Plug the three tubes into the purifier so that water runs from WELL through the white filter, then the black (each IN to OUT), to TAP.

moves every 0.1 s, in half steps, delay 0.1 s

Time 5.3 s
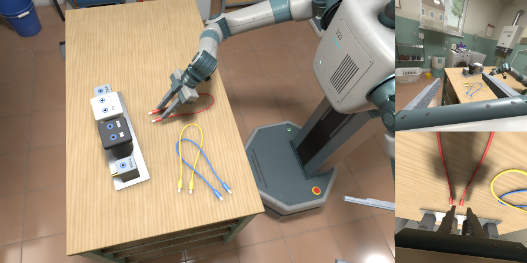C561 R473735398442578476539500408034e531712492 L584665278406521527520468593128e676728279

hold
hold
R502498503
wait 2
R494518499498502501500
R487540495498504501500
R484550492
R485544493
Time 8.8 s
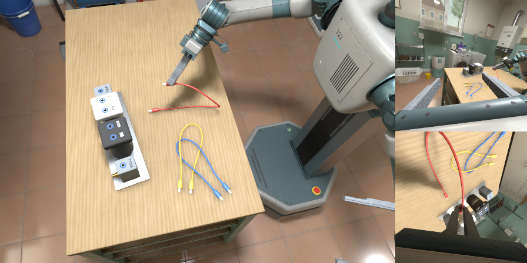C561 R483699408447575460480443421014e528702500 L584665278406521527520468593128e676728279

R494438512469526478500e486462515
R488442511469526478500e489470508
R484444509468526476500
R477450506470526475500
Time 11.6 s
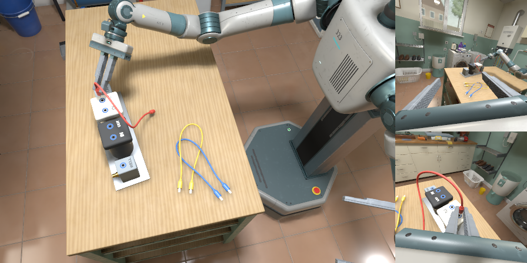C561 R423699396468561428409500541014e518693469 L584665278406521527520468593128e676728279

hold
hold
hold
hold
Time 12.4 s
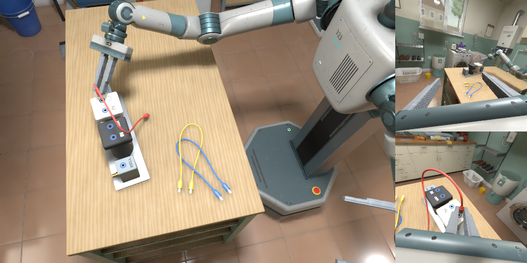C561 R423699396467562428409500541014e518693469 L584665278406521527520468593128e676728279

hold
hold
hold
hold
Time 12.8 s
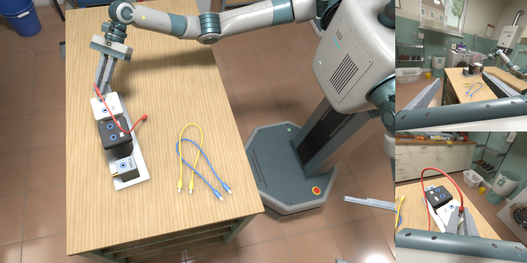C561 R423699396467562428409500541014e518693469 L584665278406521527520468593128e676728279

hold
hold
hold
hold
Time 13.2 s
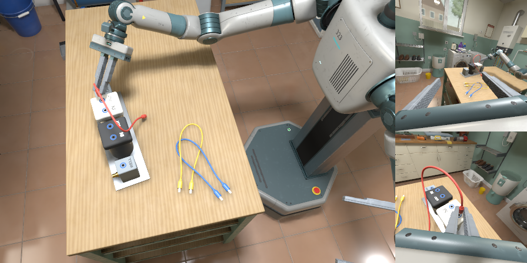C561 R423699396467562428409500541014e518693469 L584665278406521527520468593128e676728279

hold
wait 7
R504502499500500497500
R508508497
R508508497500500497500
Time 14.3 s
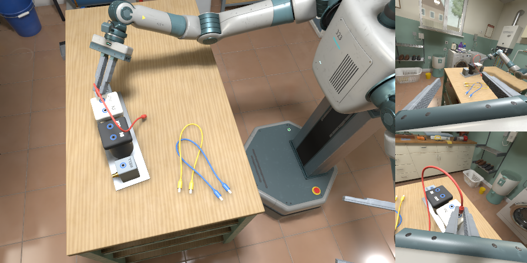C561 R423700396468562428409500541014e518693469 L584665278406521527520468593128e676728279

R507508500
R504508502
R502512503
R501516502
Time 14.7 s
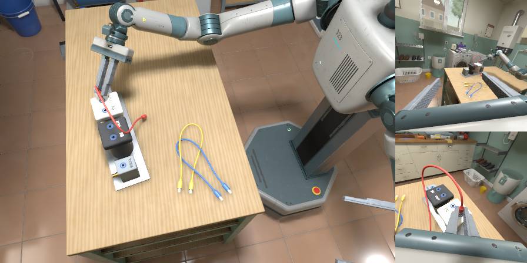C561 R424701395468562429409501541014e519694469 L584665278406521527520468593128e676728279

R501520502
R501522502
R504526502
R504532502
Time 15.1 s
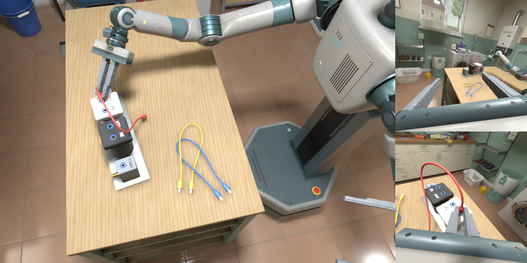C561 R424704395468562428409501541014e519696469 L584665278406521527520468593128e676728279

R504534502
R504534502
hold
hold
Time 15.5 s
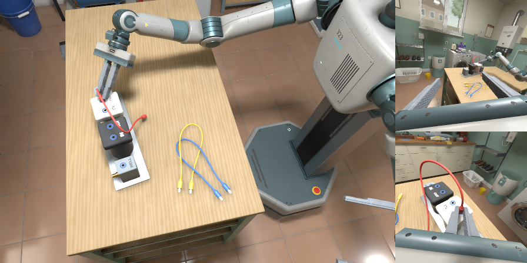C561 R424706395467560427409500542014e521698469 L584665278406521527520468593128e676728279

hold
R504512502505498494510e500494486
R504500502505498494509e497488485
R502484499
R501476502502500499500
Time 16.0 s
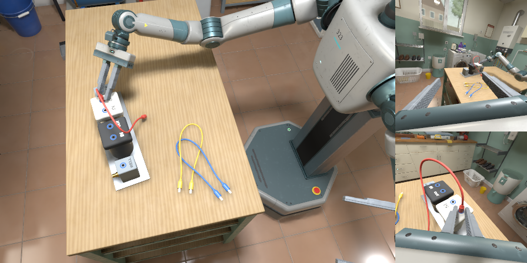C561 R424707395468561428409501541023e520698468 L584665278406521527520468593128e676728279

hold
R503486505
hold
hold
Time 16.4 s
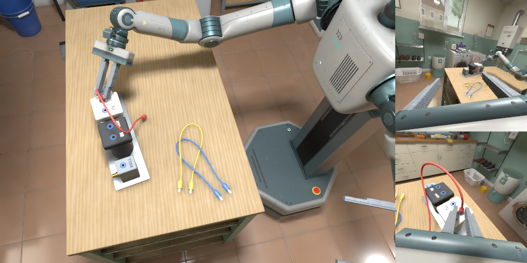C561 R424704395469562428409501541023e520696468 L584665278406521527520468593128e676728279

R501498502500500500477
hold
hold
hold
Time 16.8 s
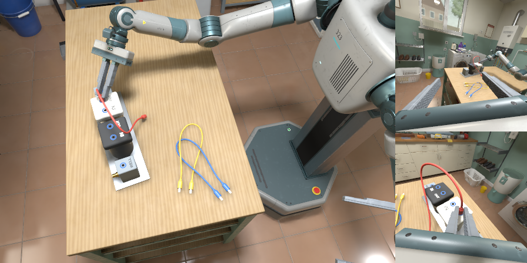C561 R424704395469562428409501541014e519696468 L584665278406521527520468593128e676728279

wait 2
R502506503
R502512503
R502520503
R502526503
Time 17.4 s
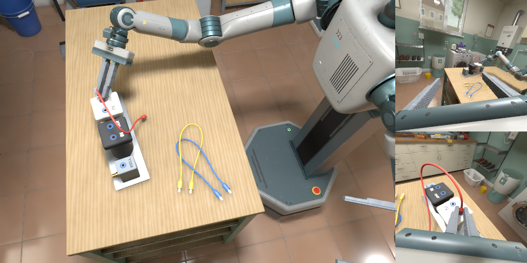C561 R424704395468562428409501541014e520696468 L584665278406521527520468593128e676728279

R502532503
R502538503
R502540503
hold
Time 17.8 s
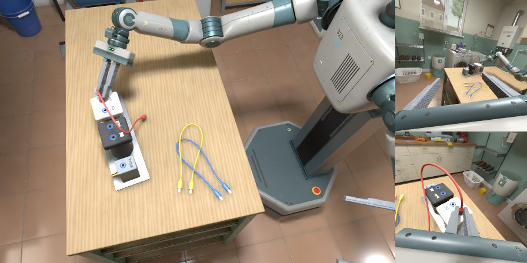C561 R424704395467560427409500541014e520698468 L585665278406521527520468593128e676728279

hold
R502518503
R502498503
R502494503
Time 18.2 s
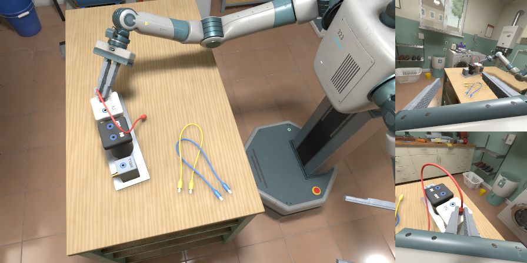C561 R424704395467559426409500541014e520698468 L584665278406521527520468593128e676728279

hold
R504494502
hold
hold
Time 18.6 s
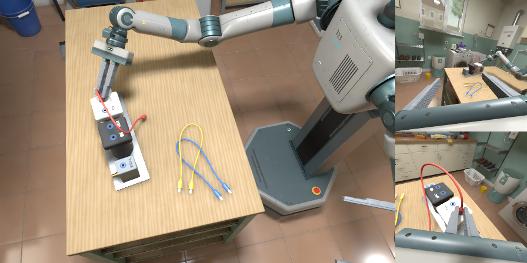C561 R424704395469562428409501541014e519696468 L584665278406521527520468593128e676728278

hold
R504494502499500498520
hold
hold
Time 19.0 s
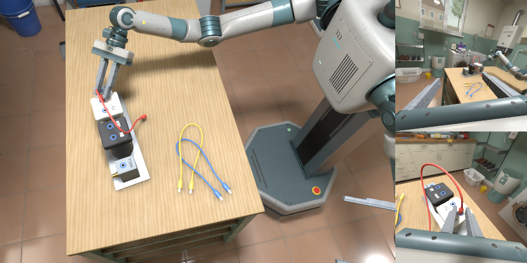C561 R424704395469562428409501541035e519696468 L584665278406521527520468593128e676728279

R502500503500500500500
hold
hold
hold
R512484528
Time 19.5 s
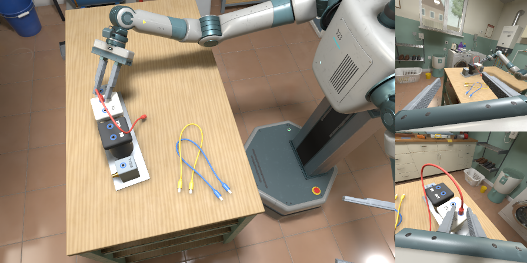C561 R424704395469563429409501541034e519695468 L584665278406521527520468593128e676728279

R523472553501500502500
R528464564507494510500
R529464555513488518500
R527466537520482525500
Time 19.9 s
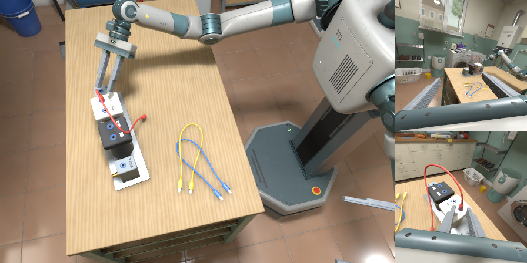C561 R427700402468563429409499541034e520697473 L584665278406521527520468593128e676728279

R524466527524480530500
R524466517528478532500
R525466514528478532500
R527468510529478531500
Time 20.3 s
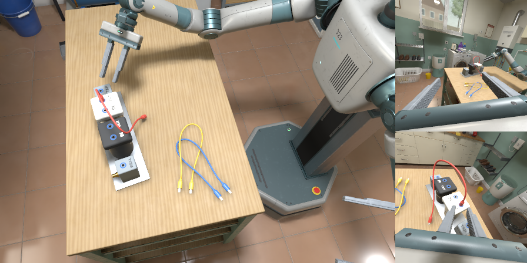C561 R431695407464566434407479529034e520696480 L584665278406521527520468593128e676728279

R526470509528478529500
R528470505530476528500
R528472502530476528500
R528474502531476527500
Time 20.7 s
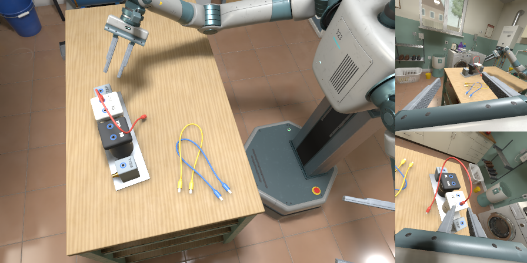C561 R435690408460571441410459511034e520693483 L584665278406521527520468593128e676728279

R528478502530476525500
R529482499530474525500
R529484499532474524500
R529488499532474524500
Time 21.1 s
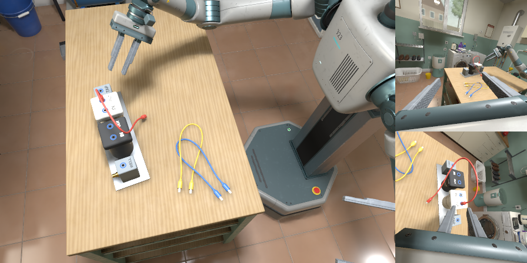C561 R440686408457574449417445490034e519689485 L584665278406521527520468593128e676728279

R529490499533474523500
R528494498532474521500
R528496495532472521500
R528500495533472518500
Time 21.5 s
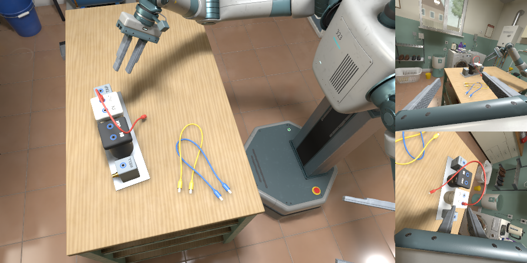C561 R444684407453577457429438466034e518686487 L584665278406521527520468593128e676728279

R528502495533472518500
R528506495534474517500
R528512495534472517500
R528514495534472517500
